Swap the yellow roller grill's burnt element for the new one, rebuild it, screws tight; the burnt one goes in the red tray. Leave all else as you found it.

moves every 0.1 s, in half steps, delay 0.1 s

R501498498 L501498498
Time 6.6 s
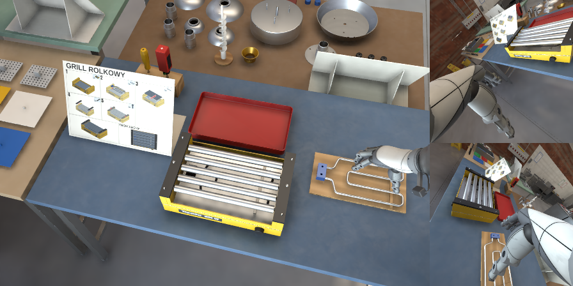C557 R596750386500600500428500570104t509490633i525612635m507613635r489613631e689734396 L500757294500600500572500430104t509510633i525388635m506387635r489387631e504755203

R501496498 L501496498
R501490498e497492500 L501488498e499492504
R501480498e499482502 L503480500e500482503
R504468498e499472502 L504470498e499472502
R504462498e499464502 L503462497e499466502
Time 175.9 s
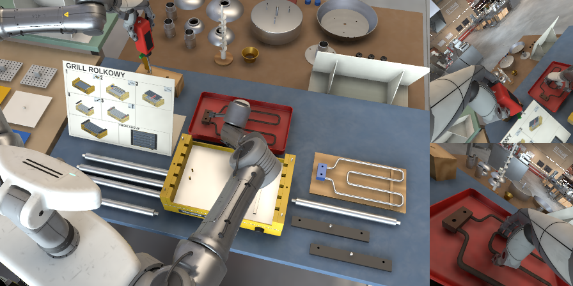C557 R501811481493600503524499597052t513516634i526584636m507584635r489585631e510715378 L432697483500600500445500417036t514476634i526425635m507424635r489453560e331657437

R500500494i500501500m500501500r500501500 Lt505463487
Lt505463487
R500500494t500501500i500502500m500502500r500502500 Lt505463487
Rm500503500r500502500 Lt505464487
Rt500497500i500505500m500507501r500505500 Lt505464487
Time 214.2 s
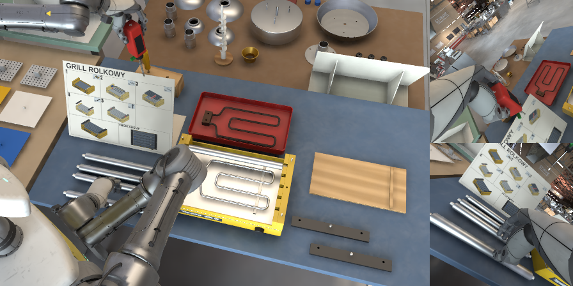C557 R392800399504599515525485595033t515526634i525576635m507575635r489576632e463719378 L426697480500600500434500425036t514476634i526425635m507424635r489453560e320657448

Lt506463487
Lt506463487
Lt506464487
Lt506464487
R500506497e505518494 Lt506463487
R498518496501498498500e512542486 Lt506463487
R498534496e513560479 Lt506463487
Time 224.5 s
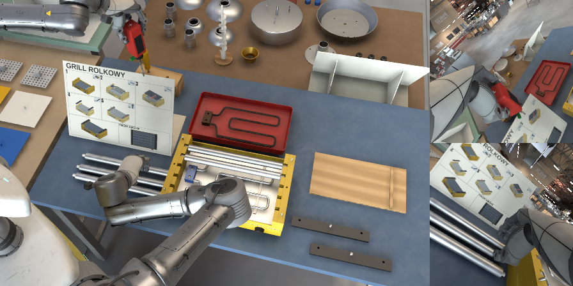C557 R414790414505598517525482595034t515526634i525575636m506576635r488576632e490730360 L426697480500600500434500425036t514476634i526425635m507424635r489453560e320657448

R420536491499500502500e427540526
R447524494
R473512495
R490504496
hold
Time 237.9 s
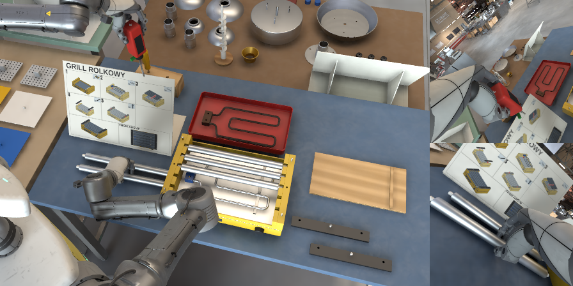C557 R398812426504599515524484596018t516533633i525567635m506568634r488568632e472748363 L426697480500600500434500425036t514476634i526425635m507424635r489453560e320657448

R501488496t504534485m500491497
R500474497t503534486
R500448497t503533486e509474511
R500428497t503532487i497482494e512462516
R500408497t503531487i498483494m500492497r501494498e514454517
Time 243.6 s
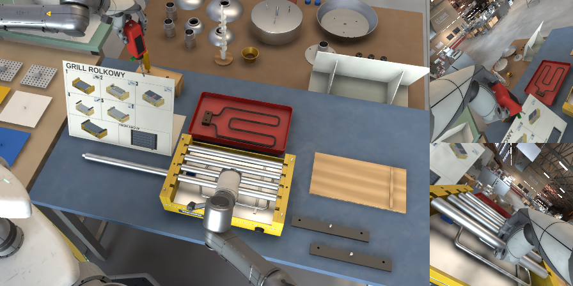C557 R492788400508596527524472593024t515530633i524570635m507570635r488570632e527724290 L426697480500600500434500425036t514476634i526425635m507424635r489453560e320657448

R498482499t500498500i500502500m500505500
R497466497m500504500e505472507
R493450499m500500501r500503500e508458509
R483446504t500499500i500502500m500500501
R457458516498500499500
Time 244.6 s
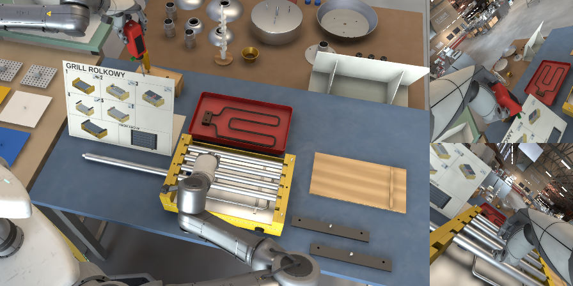C557 R472776409507597525524475594033t515526634i525575635m507575635r488576632e525720311 L426697480500600500434500425036t514476634i526425635m507424635r489453560e320657448

R384498545496500502500e442524622
R384506545496500502500e434524615
R387518545496500502500e428530604
R390532545e419538594
R395544541497498500500e415544580
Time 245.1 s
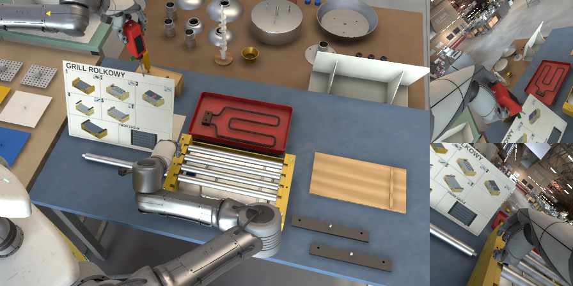C557 R441778421506598520525479595033t515526634i525575635m507575635r488576631e509727342 L426697480500600500434500425036t514476634i526425635m507424635r489453560e320657448

R398552538496498502500e413548567
R399556537e409548559
R402556537499500502500e409540553
R413550533499500502500e416534541
R431540528e430528529
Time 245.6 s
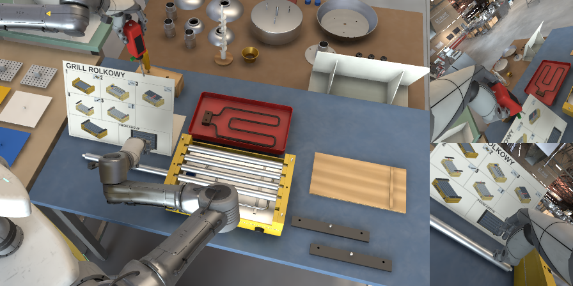C557 R413793433505599516525483595033t515526634i525575635m507575635r488576631e484739361 L426697480500600500434500425036t514476634i526425635m507424635r489453560e320657448

R453526517500500503500e453518517
R475514507
R493506502
hold
hold
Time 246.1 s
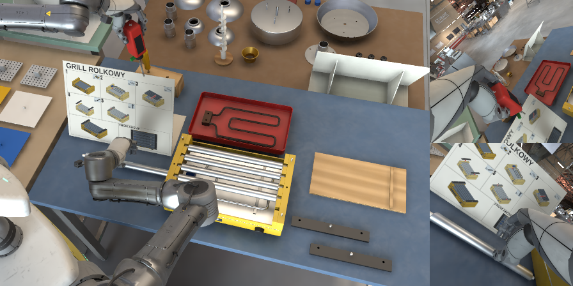C557 R401800437504599515525484596033t515526634i525575635m507575635r488576631e473743365 L426697480500600500434500425036t514476634i526425635m507424635r489453560e320657448

R500498497
hold
hold
hold
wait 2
R500510497
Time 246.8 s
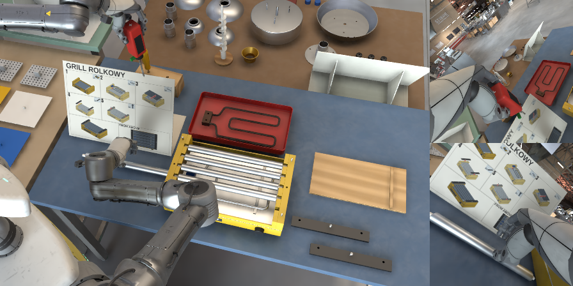C557 R402800437504599515525484596033t515526634i525575635m507575635r488576631e473743365 L426697480500600500434500425036t514476634i526425635m507424635r489453560e320657448

R498524496
R498536496
R498544496
R498540496e491516495
R500530494i500499500m500498500r500499500
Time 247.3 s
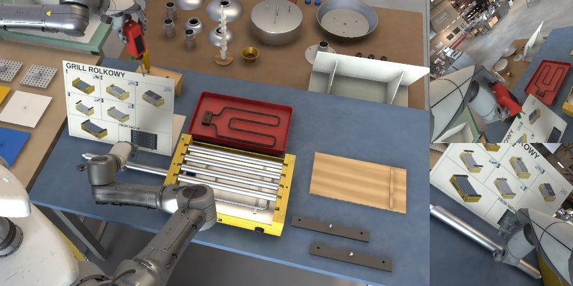C557 R401807437504599515525484596033t515526634i525575635m507575635r488576631e471748364 L426697480500600500434500425036t514476634i526425635m507424635r489453560e320657448

R500514497t501504501i500496500m500495500r500496500
R500506497t501507501i500492500m500491500r500492500
Rt502510500i500490500m500495500r500494500
R500500497t501505500i500495500m500500499r500496500
R500502497t501506498i499497499m500497499r500495500
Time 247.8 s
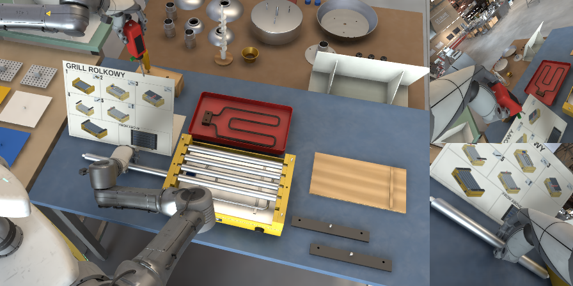C557 R401812437504599515525484596022t515531635i525569636m507569636r488569631e470749363 L426697480500600500434500425036t514476634i526425635m507424635r489453560e320657448

Rt502520493i498490496m500492497r500495500
Rt503532487i497483493m499489496r500496499
R500502497t504536485i498481493m499489496r500494498
Rt504536484
Rt504536484i498481493
R501500498t503534486i497482493
R501488498t503532487m500490496r501495498
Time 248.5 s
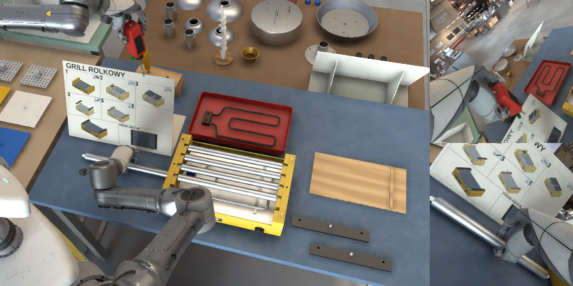C557 R401812437504599515525484596018t516533634i526568635m506568635r488567631e470749363 L426697480500600500434500425036t514476634i526425635m507424635r489453560e320657448

R500472497t503530488i498483494
R500446497t502529489i498484495m500491497
R500422497t502528490i498485495m500492497r500497499e514462515
R500404494t502526490i498486495e514450520
R501392496t502525491i498487495m500493497e514446520
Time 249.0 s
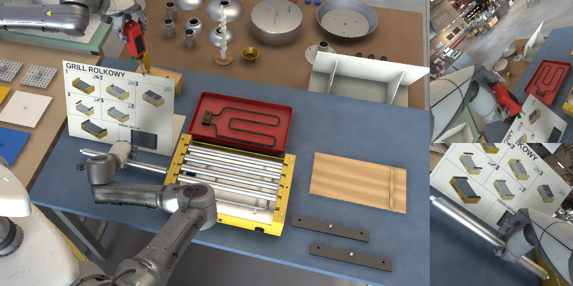C557 R401802437504599515525484596019t516533634i525568635m507568635r489567631e472745365 L426697480500600500434500425036t514476634i526425635m507424635r489453560e320657448

R503388497501500498500t502524491e514446517
R509392492t501524492i498488496e518448513
R532418478501500498500t501524491e538458496
R560446465t502526491i499486495m499492497e561472476
R582470455503500500500t502526490e579484455
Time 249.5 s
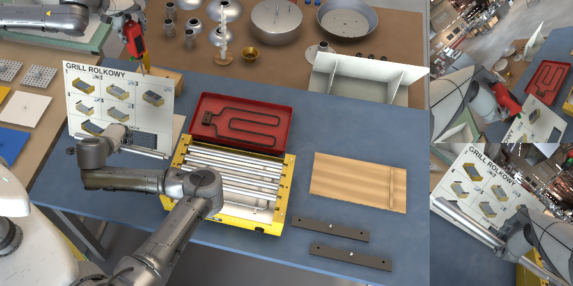C557 R404776435504599516525483595019t516533634i524568635m507568635r489567631e478732367 L426697480500600500434500425036t514476634i526425635m507424635r489453560e320657448

R594486447t502527490e585492439
R598494442501500498500t502527490e586494429
R597498444503500497500t502527490e584494422
R597500444t502527490e580496414
R597498444503500500500t502527490e577490405
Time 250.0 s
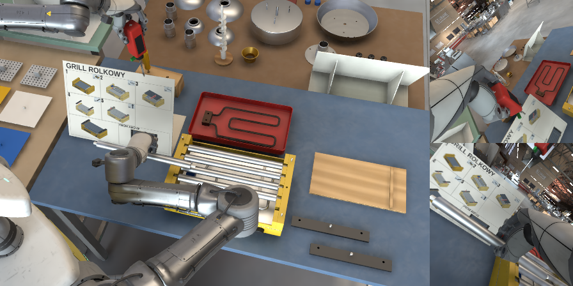C557 R428772423505598519524480595019t516533634i525568635m506568635r489567631e501730351 L426697480500600500434500425036t514476634i526425635m507424635r489453560e320657448

R597498444503500500500t501527490e575484398
R598498442504502498500t501527490e566486393
R598498442t501527490e560482388
R597500444503500500500t501527490e551476383
R597500444504500498500t501527490e544472379
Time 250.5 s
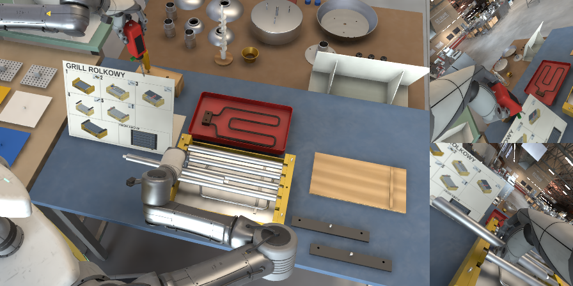C557 R455772408506597522525477594019t516533634i525568635m506568635r489567631e520726324 L426697480500600500434500425036t514476634i526425635m507424635r489453560e320657448

R597500444t501527490e534472379
R597498444501500498500t501527490e527466378
R594500447503500500500t501527490e516464384
R580512453503500500500t501527490e507476400
R564522463504500498500t501527490e499492425
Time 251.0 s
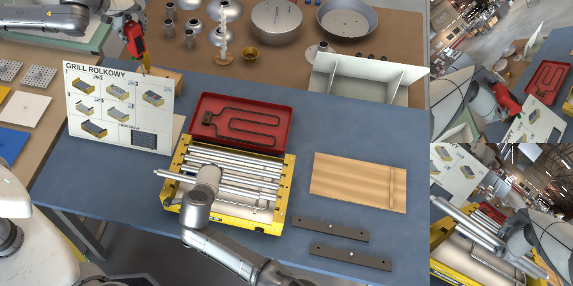C557 R481773395507597525524474594019t516533634i525568635m506568635r489567631e528718291 L426697480500600500434500425036t514476634i526425635m507424635r489453560e320657448

R538530477t501527490
R515530489t501527490
R500518497t501527490m500491496
Rt501527490
Rt501527490
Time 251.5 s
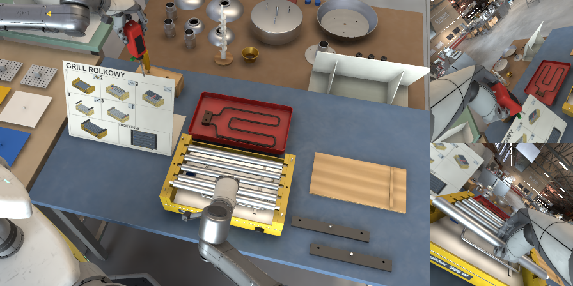C557 R490780390507596527524472593019t516533634i525568635m506568635r489567631e528720280 L426697480500600500434500425036t514476634i526425635m507424635r489453560e320657448

Rt501527490
Rt501527490
Rt501527490
Rt501527490
Rt500527490
Rt500527490
R500498497t500527490
R497508500t500527490
R497518503500498497500t500527490
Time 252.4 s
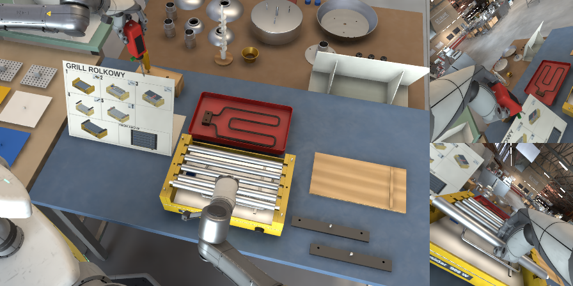C557 R490780390507596527524472593019t516533634i525567635m507568635r489567631e528720280 L426697480500600500434500425036t514476634i526425635m507424635r489453560e320657448

R497524503t500527490
R497526500t500527490r500496499
R498526499t500527490
R498522496t500527490
R500512497t500527490
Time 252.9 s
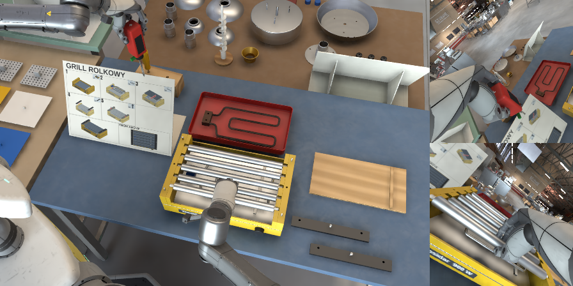C557 R490787391508596526523473593019t516533634i525567635m507568635r489567631e527725281 L426697480500600500434500425036t514476634i526425635m507424635r489453560e320657448

Rt500527490
Rt500527490
Rt500527490
R498500499t500522492i499489496m500493497r500497499
Rt500509498i499496499m500497499r500499500
R498498499t500499500i500501500m500501500r500501500
hold
Ri500501500m500501500r500501500
Rt500500499i500501500m500501500r500501500
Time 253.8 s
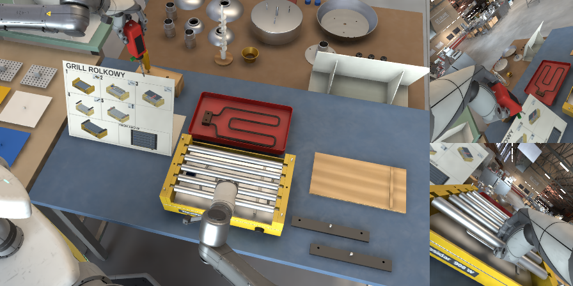C557 R490788391508596526523472593022t515530634i525569635m507569635r489568631e527727281 L426697480500600500434500425036t514476634i526425635m507424635r489453560e320657448

Rt500498500i500503500m500503500r500503500
Rt499496500i500505500m500506500r500506500
Ri500504500m500506500r500506500
R500490497t500498500m500506500
R498478499m500505501
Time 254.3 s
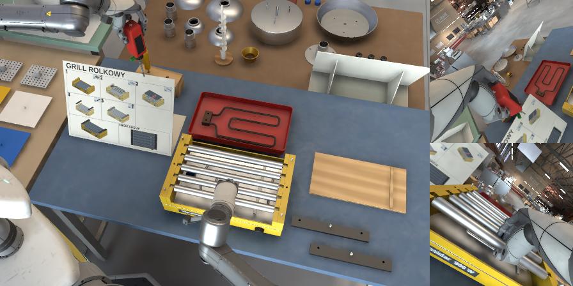C557 R490788391508596527523472593030t515527634i525573635m507572634r489573631e527727281 L426697480500600500434500425036t514476634i526425635m507424635r489453560e320657448

R498460499m500502501e508468507
R500444497m500499500e510454504
R500448497m500498500e507460504
R498462499e506472502
R498480499m500499500
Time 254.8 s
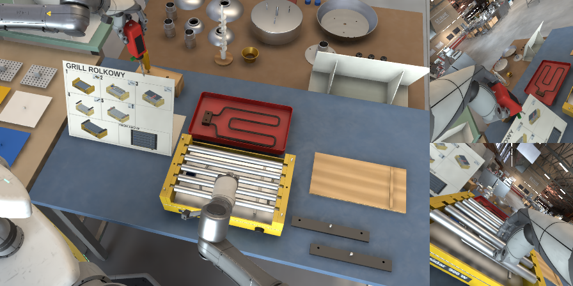C557 R490778391508596527523472593032t515526634i525574635m507576635r489575631e528719281 L426697480500600500434500425036t514476634i526425635m507424635r489453560e320657448

hold
hold
hold
Rt499498501i499504501m500497499
Rt498488502i498515503m499485489r500490495
Rt496475502i496528502m499477471r500472477
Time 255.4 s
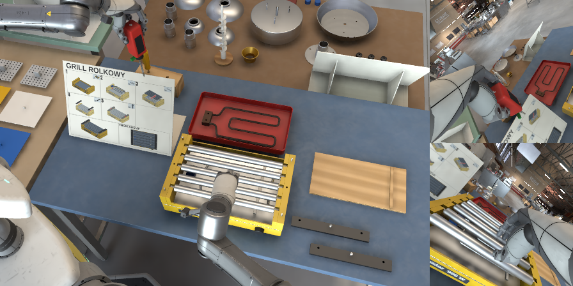C557 R490776391508596526523472593032t515526634i525575635m507574635r489575631e529717281 L426697480500600500434500425036t514476634i526425635m507424635r489453560e320657448

Rt495469499i494528499m500477454r500471459
Rt497476497i494521496m501490462r503484453
Ri495510497m501497482r501496466
Ri498505498m500499493r500501485
Rm500499495r500499494
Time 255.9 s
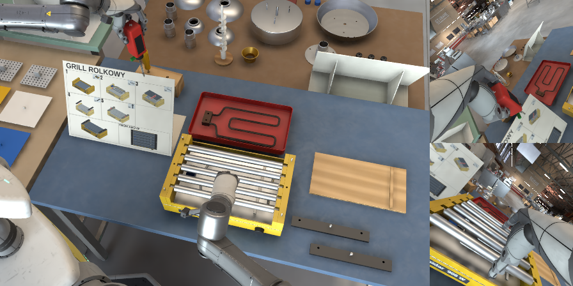C557 R490776391508596526523472593071t509492634i517610635m506548585r489544578e529717281 L426697480500600500434500425036t514476634i526425635m507424635r489453560e320657448

R500498497t501503501i500497501
R510498495t501507501i500493501
R525498493497500500500t502510501i500490501r500500499
R550498488496500502500t502510500i500490500
R577498482493500502500t502509500i500490500
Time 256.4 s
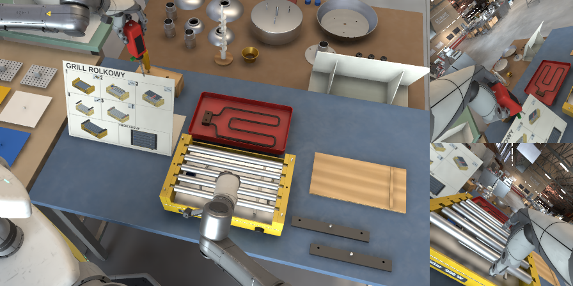C557 R492776390508596526523473594062t510497634i517604636m506547580r489543572e529716279 L426697480500600500434500425036t514476634i526425635m507424635r489453560e320657448

R602498477492500503500t502509497i500490496
R617498475489502504500t502510494i499490493e497440463
R623498474489502504500t503510491i500490490e498436477
R623498474490502502500i500496495e498442487
R623506474490500502500t501504495i500496495
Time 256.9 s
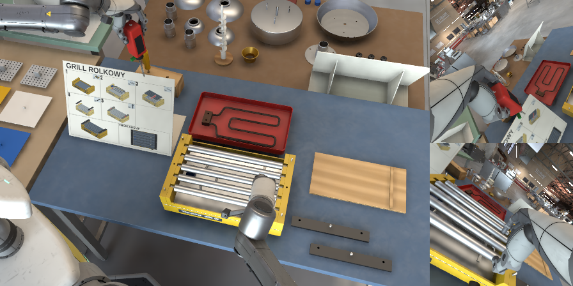C557 R519776385505598517524482595037t513514628i516586628m506547580r489543571e528702270 L426697479500600500434500425036t514476634i526425635m507424635r489453560e320657448

R620518475489500504500t501502497
R613538476490502502500t500502500i500499500
R603556479490502502500t500506501i501494499m500500498r500500498
R599568477490502502500t500499500i500500499m500501500r499500500
R598570479490502502500t500500501i500499500r500500501
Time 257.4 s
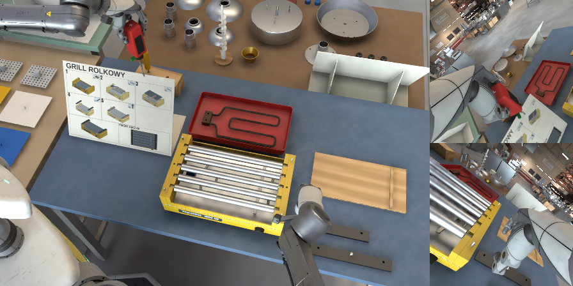C557 R551785379502600508525492597029t514519624i517582625m506547580r489543571e529693275 L426697479500600500434500425036t514476634i526425635m507424635r489453560e320657448

R591566481492502501500t500499498i500503500m500500501r500500501
R583552484493500499500t500500498i500501500e495482631
R561536487494500498500e493500603
R536520492494500498500e495516557
R515512492e498516527
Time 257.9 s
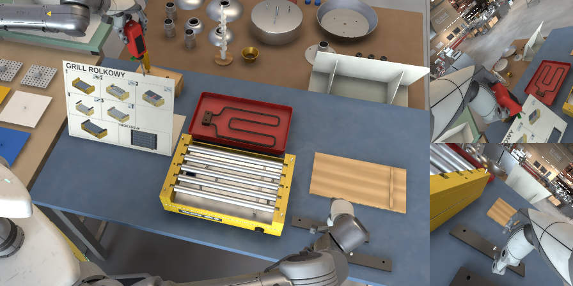C557 R574800374500600502525498597029t515519622i517582624m506547580r489543571e528689301 L426697480500600500434500425036t514476634i526425635m507424635r489453560e320657448

Re501514511
hold
hold
hold
hold
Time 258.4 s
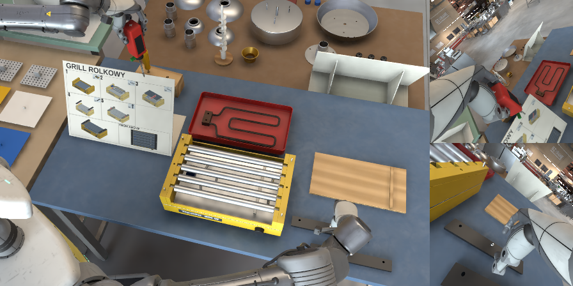C557 R576802374500600500525500597030t514519622i517582624m506547580r489543571e528691302 L426697479500600500434500425036t514476634i526425635m507424635r489453560e320657448

hold
R494500498
hold
hold
hold
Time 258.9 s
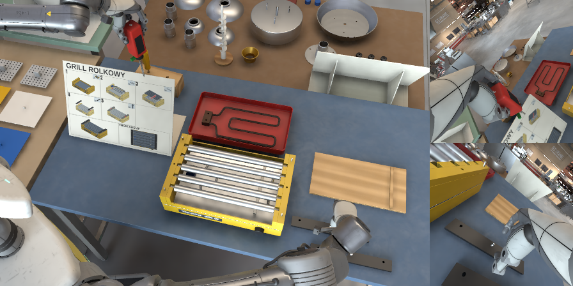C557 R576802374500600500525500597030t514519622i517582624m506547580r489543571e528691302 L426697480500600500434500425036t514476634i526425635m507424635r489453560e320657448

R497512497
R495528496e503536503
R494544498e503550503
R494552498500498500500e501554511
R497546497e500550516
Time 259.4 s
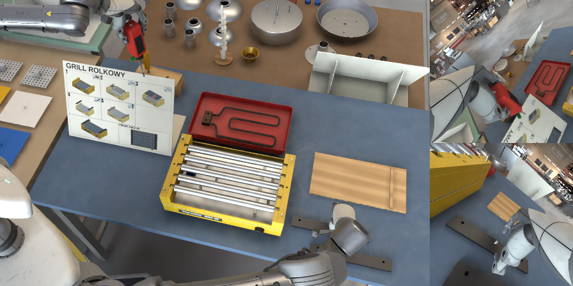C557 R576808374500600500525500597030t514519622i517582624m506547580r489543571e529697301 L426697480500600500434500425036t514476634i526425635m507424635r489453560e320657448

R496534499t500502500i500498500
R497516497t501505500i501495500
R497506497t501508500i501492500
R497504495t501510500i501490500
Rt500504500i500496500
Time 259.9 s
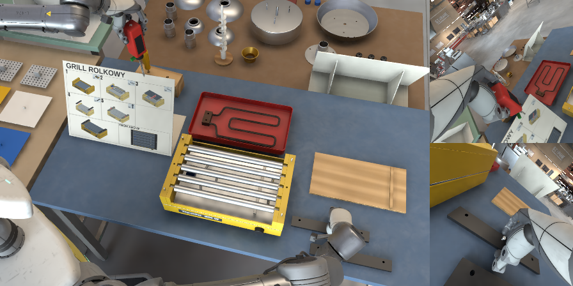C557 R575816374500600500524500597023t515523622i517578623m506547580r489543571e529704302 L426697480500600500434500425036t514476634i526425635m507424635r489453560e320658448

R497504497t500502499i500497499m500500499r500500499
Rt500507498i501492497m500500497r500500497
Rt501512497i502488496m500500496r500500497
Rt501512498r500500497
Rt501513498i502488497m500500497r500500497
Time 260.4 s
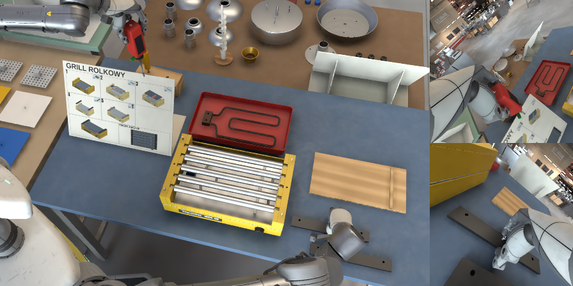C557 R575816374500600500524500597017t516527621i518573622m506547577r489543569e529704302 L426697480500600500434500425036t514476634i526425635m507424635r489453560e320658448

R497496497t501512498m500500497r500500497
R497488497t501512497m500500497r500500497
R497482497t501512497i502487496m500500497r500501497
R497472497t501512497m500500497r500501497
R495458496t501512497m501500497r500501497
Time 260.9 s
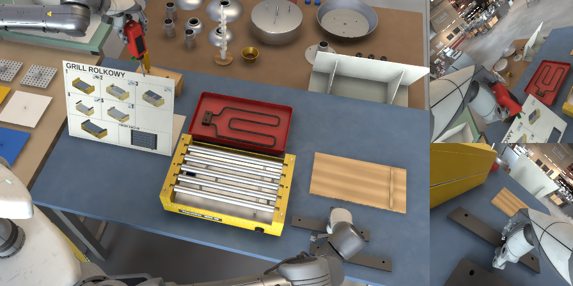C557 R576814374500600500524500597016t516528622i518573623m506547573r489544564e529703302 L427697480500600500434500425036t514476634i526425635m507424635r489453560e320658448

R497442497t501512497m501500497
R496428499499498502500t501512497m500501498r500501498e495442506
R493416499499496502500t501512497m500501498e496440499
R489404501502494501500t501512497m500501499r500502499e493432496
R489398501502494501500t501512497e488428495
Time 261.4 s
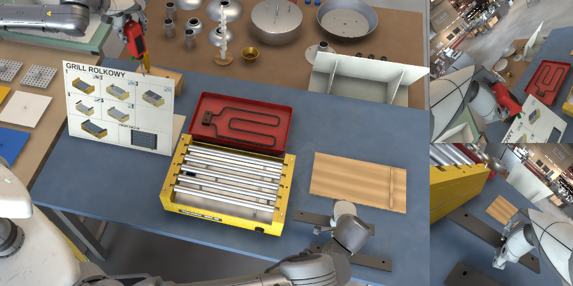C557 R575799374500600500523500597017t516528622i518573623m507548568r489545561e529690299 L426697480500600500434500425036t514476634i526425635m507424635r489453560e320657448

R479400506499492502500t501512497e488436495
R465414510499488502500t501512497e489450491
R440442520499482502500t501512497e494470492
R417468531500476503500t501512497e497488497
R403484538500470503500t501512497e500502503
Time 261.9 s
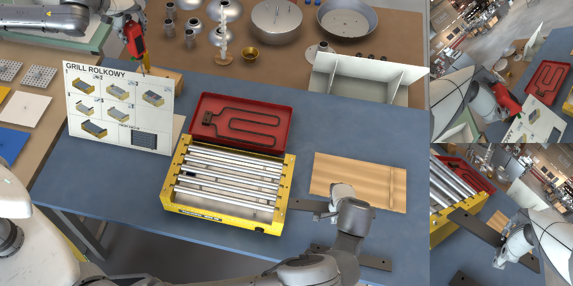C557 R567777376501600500513500599017t516528622i518573623m507548568r489547560e526674293 L426697479500600500434500425036t514476634i526425635m507424635r489453560e320657448

R399492540500464503500t501512497e503514508
R396496540500462500500t501512497e504516514
R396498540500462500500t501512497e502512525
R398496538500464503500t501512497
R396496540500464503500t501512497
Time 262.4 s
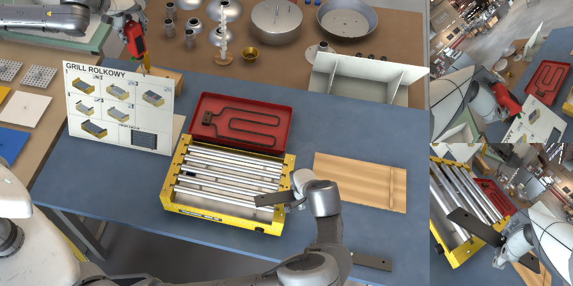C557 R541775387501600500482500598017t516528622i518573623m507548568r489547560e526675294 L426697480500600500434500425036t514476634i526425635m507424635r489453560e320657448

R395496541502462501500t501512497
R396496540502462501500t501512497
R396496537500464503500t501512497
R399496537499464502500t501512497
R398496538500464500500t501512497
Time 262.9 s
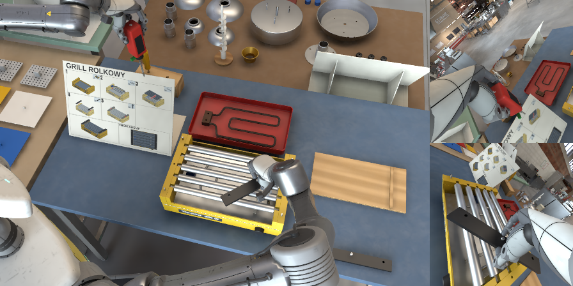C557 R514774398500600500450500587017t516528622i518573623m507548568r489547560e524674306 L426697480500600500434500425036t514476634i526425635m507424635r489453560e320657448

R398496538502464501500t501512497
R398496538502464501500t501512497
R401496538500464500500t501512497
R401494538500464500500t501512497
R399496537502464501500t501512497
